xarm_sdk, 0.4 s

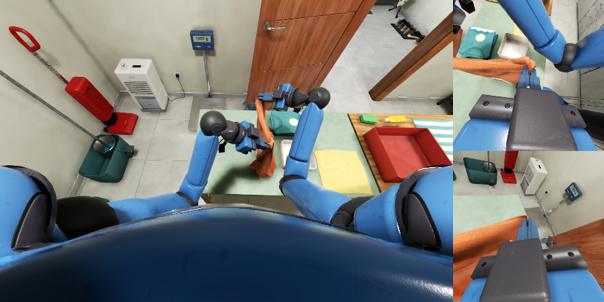R 607 -157 1133, 54 68 -49, 80 -26 54, 3. L 364 -138 1136, 4 -78 -62, -100 -2 -4, 4. Base. Head 0 63. Camera 93 0 1624, 45 0 -89, 0 -100 0
right.set_servo_cartesian([606.5, -156.9, 1132.8, 132.2, -43.4, 109.5])
right.set_gripper_position(27)
left.set_servo_cartesian([364.0, -138.1, 1135.5, -176.3, -51.6, -92.0])
left.set_gripper_position(35)
base.move(0.0, 0.0, 0.0)
head.move(-0.1, 63.1)

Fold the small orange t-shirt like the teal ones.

right.set_servo_cartesian([606.7, -105.5, 1096.5, 138.2, -38.7, 105.1])
right.set_gripper_position(13)
left.set_servo_cartesian([364.5, -88.6, 1097.7, -174.3, -45.4, -92.8])
left.set_gripper_position(20)
base.move(0.1, 0.1, 0.0)
head.move(0.0, 63.1)
